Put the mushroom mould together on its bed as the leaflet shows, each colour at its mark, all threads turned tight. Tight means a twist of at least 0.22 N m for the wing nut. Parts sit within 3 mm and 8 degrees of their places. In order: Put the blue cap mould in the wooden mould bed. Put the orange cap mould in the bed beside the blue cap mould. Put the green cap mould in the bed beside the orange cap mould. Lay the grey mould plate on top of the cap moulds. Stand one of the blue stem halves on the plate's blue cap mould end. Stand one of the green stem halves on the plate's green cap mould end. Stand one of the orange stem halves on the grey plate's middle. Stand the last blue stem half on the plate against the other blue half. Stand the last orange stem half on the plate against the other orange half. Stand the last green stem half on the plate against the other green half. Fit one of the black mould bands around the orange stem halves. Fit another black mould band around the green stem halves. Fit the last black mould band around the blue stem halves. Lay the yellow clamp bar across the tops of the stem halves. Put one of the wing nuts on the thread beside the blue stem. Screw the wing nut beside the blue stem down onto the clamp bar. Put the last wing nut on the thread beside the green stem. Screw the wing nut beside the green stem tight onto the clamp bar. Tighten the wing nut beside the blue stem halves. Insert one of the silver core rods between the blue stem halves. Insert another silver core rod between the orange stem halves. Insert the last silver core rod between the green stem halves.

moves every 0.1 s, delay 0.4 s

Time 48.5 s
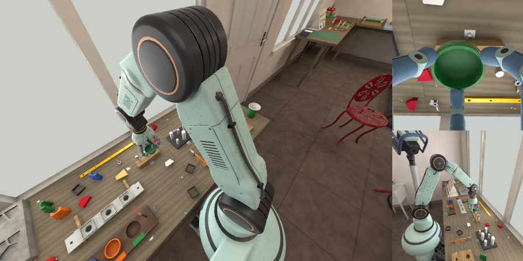C551 R445643331500600501404501473051t500467647i529518647m470517647e499521297

R493498446
R493498445
R493497445
R493498446
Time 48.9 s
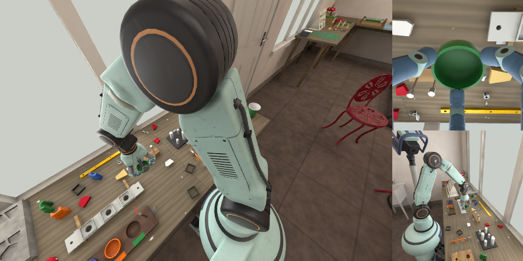C551 R443641307501600501404501473051t500467647i529518647m470517647e501517288

R493501446
R494506448
R495522457
R495538467
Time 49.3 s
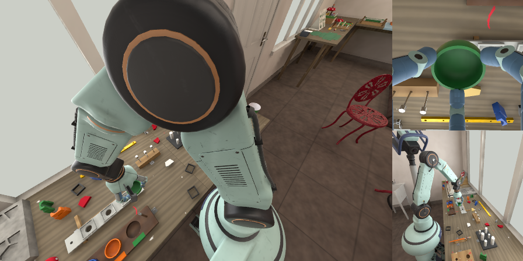C551 R441640284501600501404501473051t500467647i529518647m470517647e501515280

R496547478
R497546486499500501500
R499538491
R500528494
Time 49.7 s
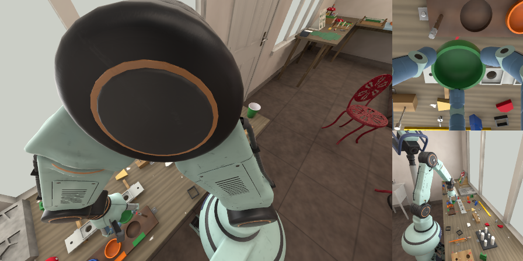C551 R439644262501600501404501473051t500467647i529518647m470517647e496517273

R500514498
R500504500
hold
hold
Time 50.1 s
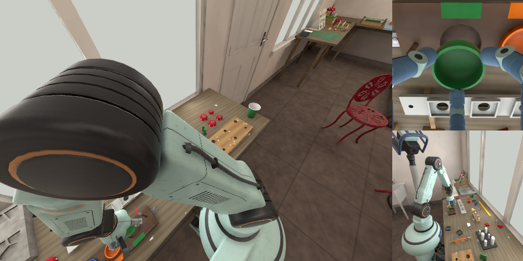C551 R438663254500600501404501473051t500467647i529518647m470517647e482526268

R500501500
R500503500
R500505500
R500506500
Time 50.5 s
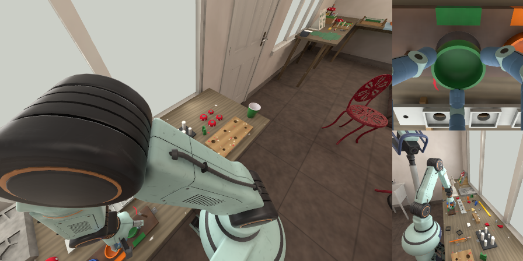C551 R438667254500600500404500473051t500467647i529518647m470517647e479529267

R500506500
R500506500
R500505500
R500505500
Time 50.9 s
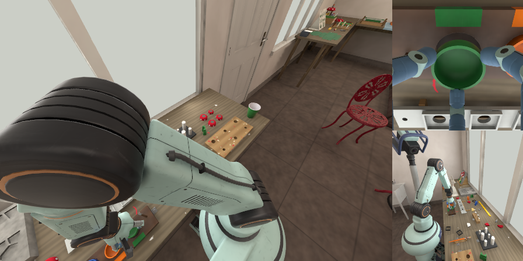C551 R438668254500600500404500473051t500467647i529518647m470517647e478529267

R500506500
R500506500
R500505500
R500505500
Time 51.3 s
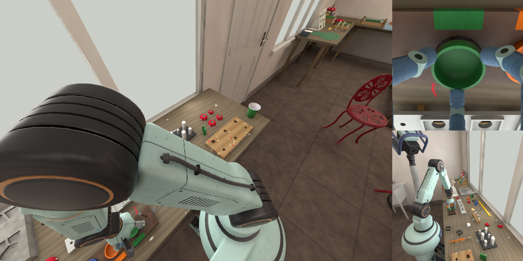C551 R438671254500600500404500473051t500467647i529518647m470517647e476531267

hold
R500501500
R500501500t500501499i498497499m504499499
Rt500502499i497495498m506498499
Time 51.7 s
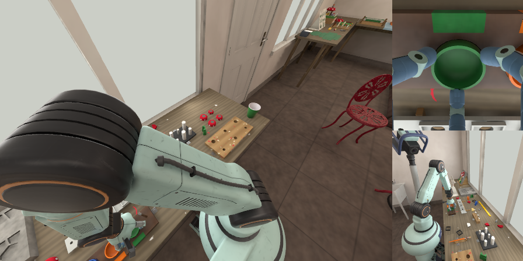C551 R438673254500600500404500473051t500467647i529518647m470517647e474532266

Rt500502499i497496498m506498499
Rt500502500i498499500m502499500
Rt500501500i499502500m499500500
Rt500498500i501503500m497501500
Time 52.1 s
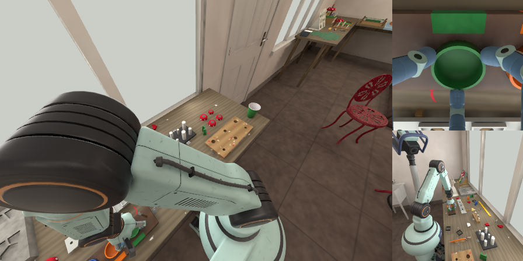C551 R438674254500600500404500473053t500466647i530518647m469517647e474533266

Rt500496500i503503500m495502500
Rt500490500i507504500m492505500
Rt500493500i506502500m495503500
Ri503501499m498502499
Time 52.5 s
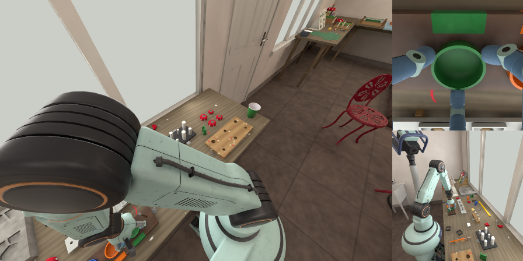C551 R438674254500600500404500473055t500466647i531518647m469518647e474533266

Rm500500499
hold
R500499500
hold
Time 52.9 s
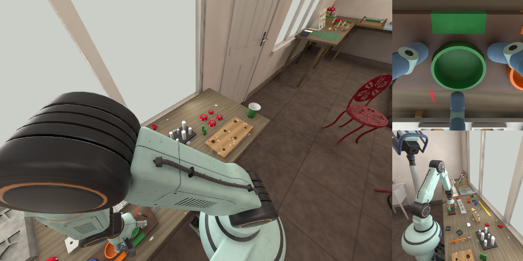C551 R438674254500600500404500473070t500457647i537522647m463521647e474533266

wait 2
R499492500t500488499i511506500m490506500
R498481501t500481499i517509500m483510500
R496470502
R493462503t500491500
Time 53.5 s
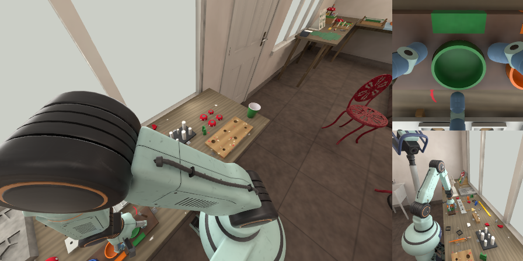C551 R438673254500600500404500473069t500457647i537522646m463521646e474533266

R491456504
R488456506
R479468510
R469485514
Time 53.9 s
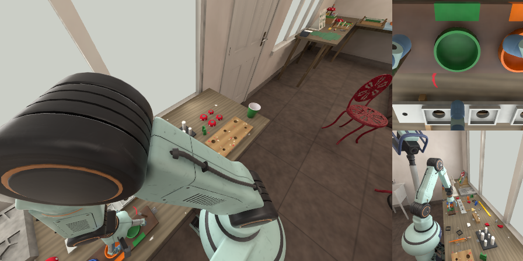C551 R436664254500600500404500473104t500439646i552530646m448530647e479528267

R463505517
R462519517
R463525517
R467524515
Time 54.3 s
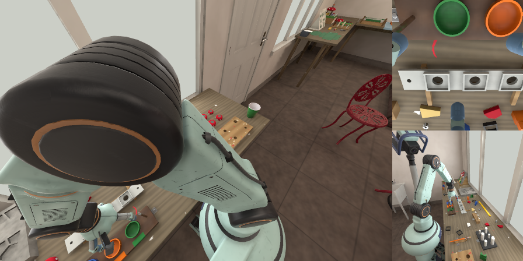C551 R429648258500600500404500473108t500438647i553530646m446531646e488522270

R475519512
R483513508
R491507504
hold
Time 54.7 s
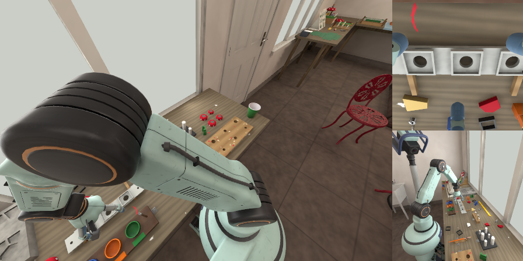C551 R413655265501600500404501473108t500438647i553530646m446531646e476531272

hold
R500500500
R500501500
R500508500
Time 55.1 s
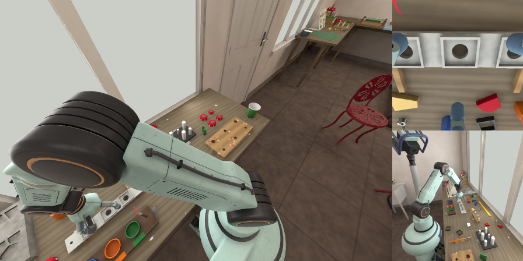C551 R406660268500600500404500473108t500438647i553530646m446531646e469538274

R500515499
R499520499
R499522499
R500521499
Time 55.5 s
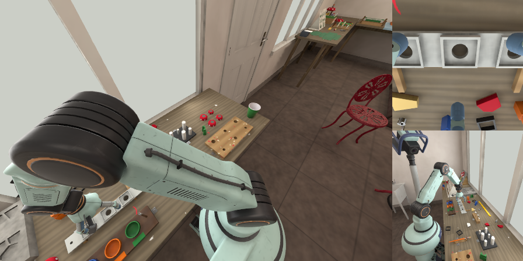C551 R406661268500600500404500473108t500438647i553530646m446531646e469538274

R501518499
R500515500
R500514500
R500508500
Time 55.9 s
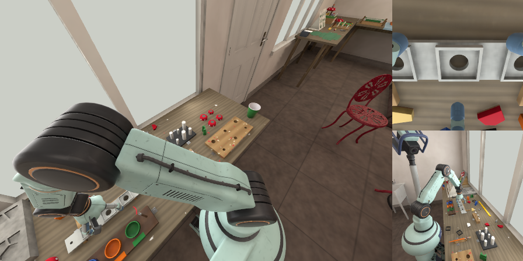C551 R406670267500600500404500473108t500438647i553530646m446531646e465542274

hold
hold
R500500500
Rt500512500i490495500m508495500
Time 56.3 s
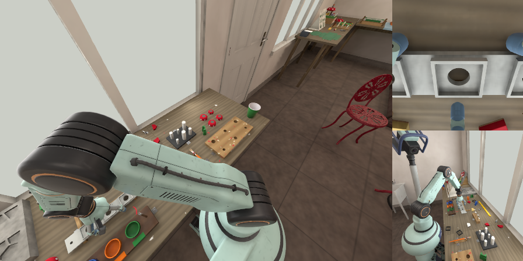C551 R406676267500600500404500473108t500438647i553530646m446531646e462547273

Rm520488500
Rm519489500
Rm515491500
Rt500502500m513493499
Rt500505499i497499501m517491498
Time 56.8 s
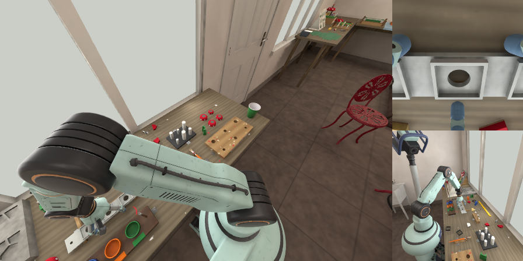C551 R406676267500600500404500473097t500444647i549528646m450529647e462547273

Rt500508499i496500501m517491497
Rt500509499i493501501
Rt500509499i490502500
Rt500509500i487502500m515490497
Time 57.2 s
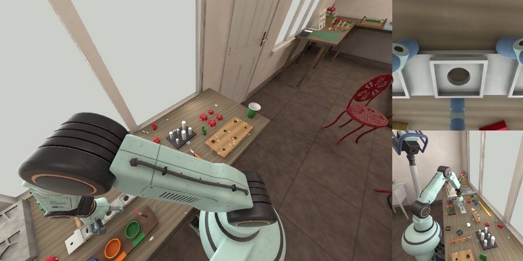C551 R406676267500600500404500473082t500448647i546525646m463522647e462547273

Rt500508500i485503499
hold
hold
R501491499
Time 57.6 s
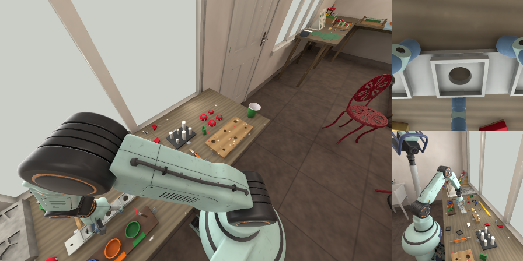C551 R406676267500600500404500473081t500450646i546525647m464523648e462547273

R502481497
R507469489
R512462480500501500500
R515458474
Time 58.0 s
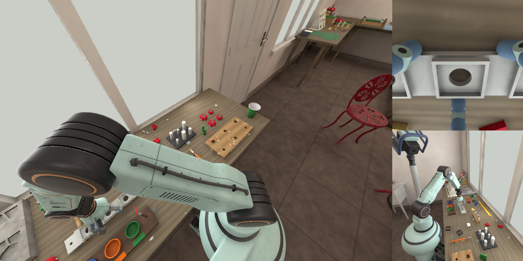C551 R406676267500600500404500473081t500451647i544527647m462523648e462547273

R516458472
R517458471
R518461470499501499500
R520474467
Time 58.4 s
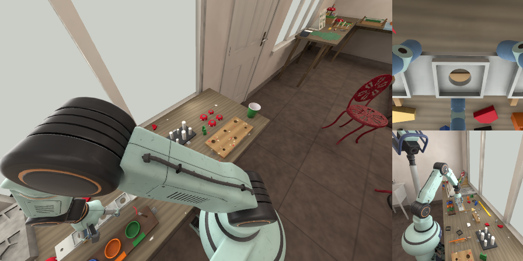C551 R410662261500600500403500474081t500451647i543528647m461523648e469538271

R521488465
R515501474
R509507484
R505507492
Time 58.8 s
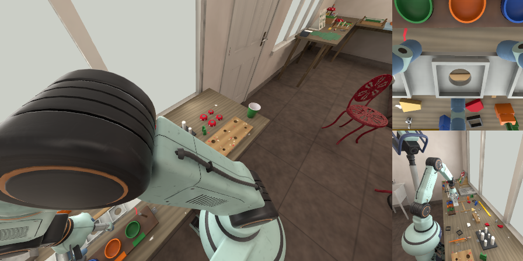C551 R418645248500600500403500475081t500451647i543528647m461523648e481527267

R502504496
hold
R500500500
hold
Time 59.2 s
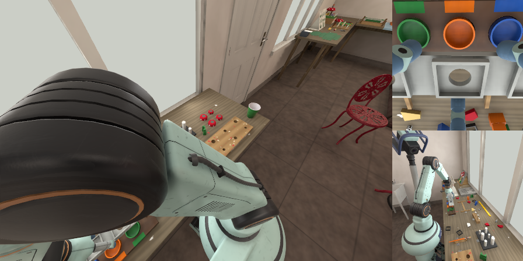C551 R424646238500600500403500475081t500451647i543528647m461523648e484525262

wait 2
R501501499500500501500
R502503498501498502500
R502503498502497502500
R501503499
R501503500
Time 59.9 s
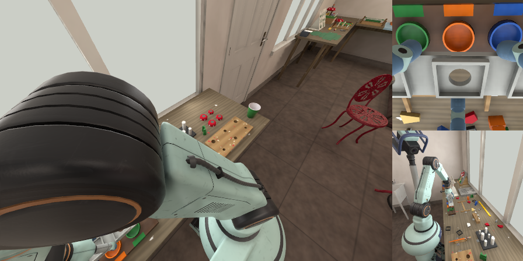C551 R424646238500600500403500475081t500451647i543528647m461523648e484525262

R500502500
R500502500
R500502500
R500502501
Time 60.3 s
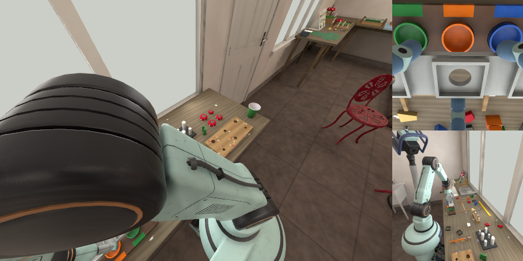C551 R425648237498600501404499472081t500451647i543528647m461523648e484525261

hold
R500501500
R500502499
R500502500
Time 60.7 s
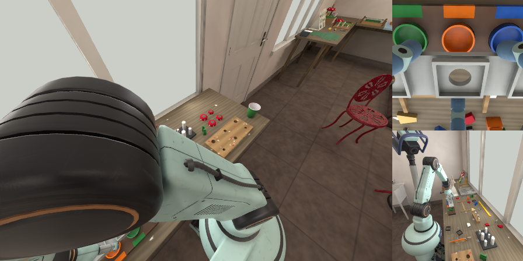C551 R425649237498600501404499472081t500451647i543528647m461523648e483526261

R500501500
hold
hold
hold
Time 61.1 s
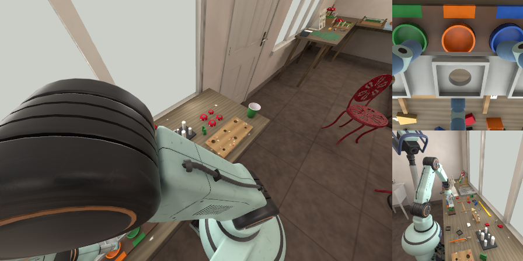C551 R425650237498600501404499472081t500451647i543528647m461523648e483526260

R500501500
R500503500
R500505500
R500505500
R500505500
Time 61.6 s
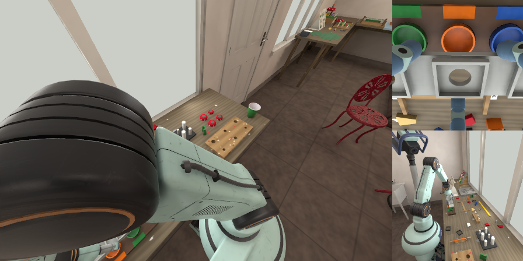C551 R425651237498600501404499472081t500451647i543528647m461523648e483526260

R500504500
R500503500
R500502500
R500502500
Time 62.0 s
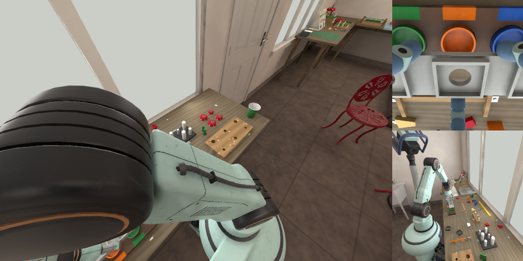C551 R425653237498600501404499472081t500451647i543528647m461523648e481527260

R500502500
R500502500
R500502500
hold
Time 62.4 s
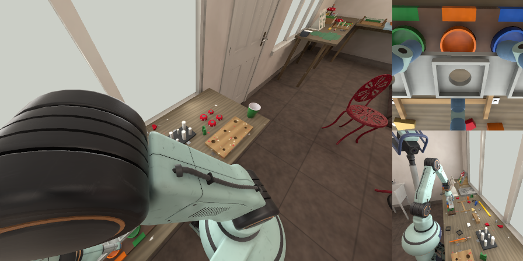C551 R425654237498600501404499472081t500451647i543528647m461523648e481528260

hold
R501500500
hold
R500501500
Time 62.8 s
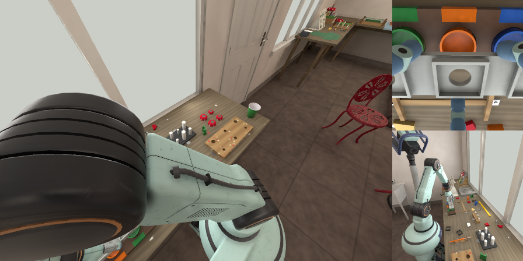C551 R425655237498600501404499472081t500451647i543528647m461523648e480528260

R500507500
R500515500
R500520500
R500523501
R500522501
R500521500
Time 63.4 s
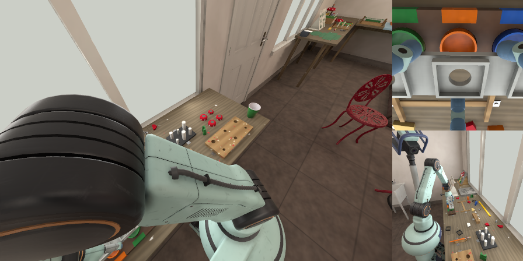C551 R425657237498600501404499472081t500451647i543528647m461523648e479529259

R500515500
R500510500
hold
hold
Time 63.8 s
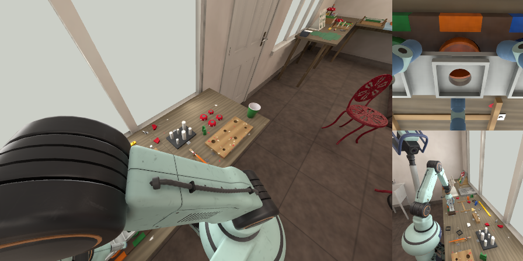C551 R425667237498600501404499472081t500451647i543528647m461523648e474534258

R500501500t500498500i501498500m514492498
Rt500499500i500499500m505497500
R500500500i500501500m499501500
Rt500499500i501503500m497502500
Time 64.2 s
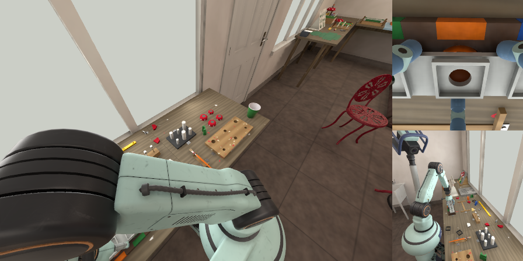C551 R425671237498600501404499472080t500451647i543528647m461523648e471537257

Rt500496500i503504500m495503500
Rt500489500i510506500m486508499
Rt500491500i508503500m488506498
Rt500496500i503499499m493503498
Rm499500499
hold
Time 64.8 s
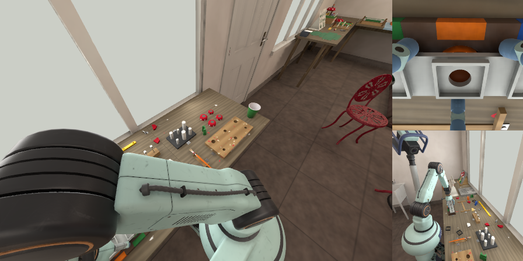C551 R425672237498600501404499472089t500447647i546530647m457525649e471537257

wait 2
R500498500
R500490500
R500484500
R501488500
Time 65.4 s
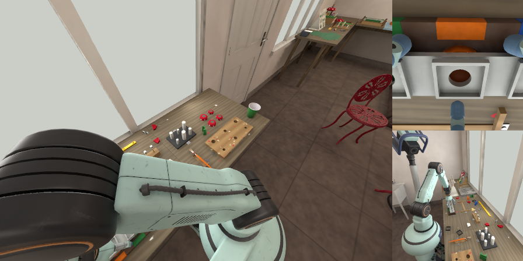C551 R425672237498600501404499472102t500441647i551530646m448530647e471537257

hold
hold
hold
R499491501t500512500i489494500m509495500
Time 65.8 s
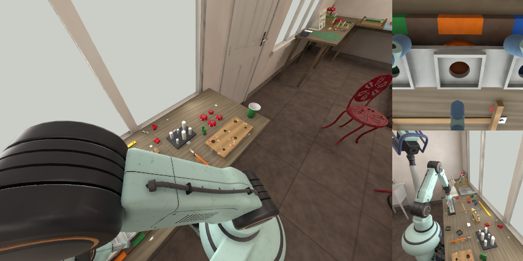C551 R425667237498600501404498473102t500441647i551530646m448530647e473535258

R496481504500498500500
R488476516500491499500i489494501m509495500
R478476529500485499500t500504500i490494501m510494500
R470480539500480500500t500504500i490494500m510494500
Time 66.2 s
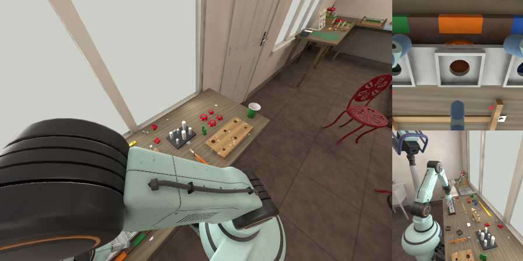C551 R425666237498600501404499472102t500441647i551529646m448530647e474534258

R466485544500477500500t500511500i489494500m511494500
R465492546501476499500t500512500i489493500m511494500
R463496547501475499500t500512500i489493500m511494500
R463498547501475500500t500513500i495497500m511494500
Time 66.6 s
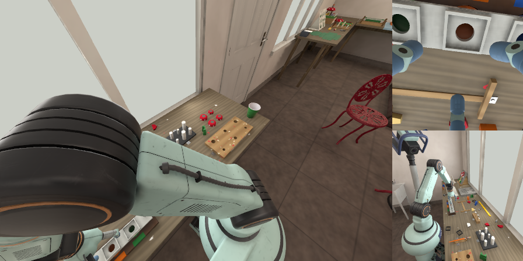C551 R418656246499600501410499457074t500453647i537522647m461523647e476531263

R464498547501475500500t500511500i495497500m506497500
R464498547501475500500t500506500m505497500
R463499547501475500500t500503499i494497498m505497498
R464499547501475500500t500502500i499499500m502499500
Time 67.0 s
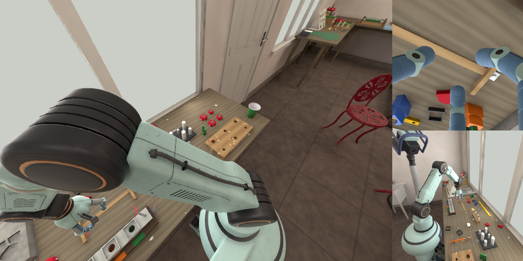C551 R402653266500600500431500428045t500467647i524514647m473515647e471535272

R464499546500475500500
R466498544500476501500i501501500m499500500
R469499540501479501500
R476499530501484501500
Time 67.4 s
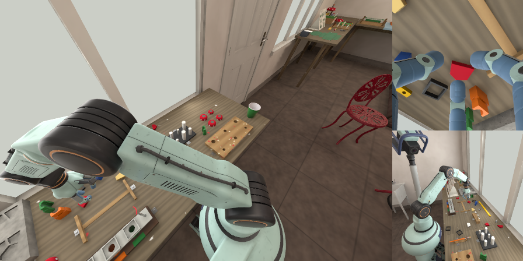C551 R386652286501600500463500407030t500476646i519511646m480512646e463546281

R484499520500489501500
R491499510500494501500
hold
R500500500501500500500
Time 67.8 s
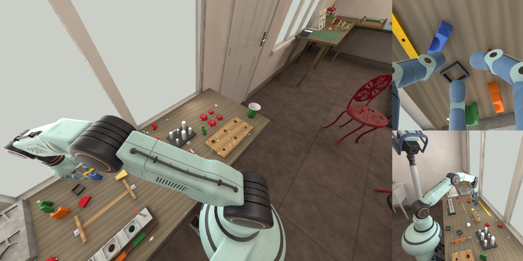C551 R372651304501600500495500400030t500477647i520512646m480511646e455563289

hold
hold
R500508499500503500500
R500517499500505500500
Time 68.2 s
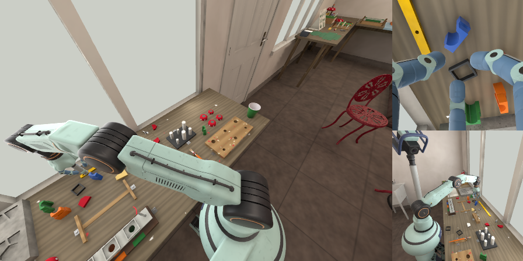C551 R368651308500600500503500400031t500477647i520512646m480511646e452572291

R501523499500506500500
R501524499500507500500
R501522499500505500500
R500519499
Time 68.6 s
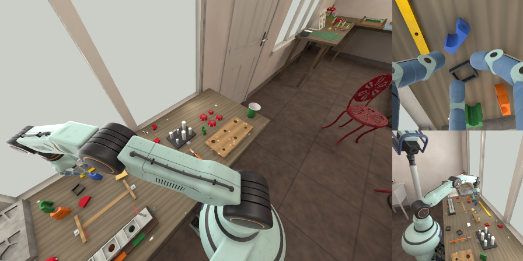C551 R368654308500600500500500400031t500477647i520512646m480511646e452572291

R500517500500501501500
R500515500
R500509500
hold
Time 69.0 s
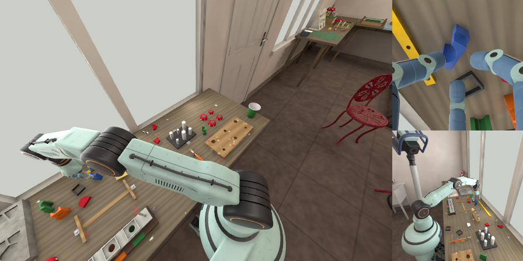C551 R369663308501600500493500400031t500477647i520512646m480511646e451576291

hold
hold
hold
Rt500510500i492495500m509495500
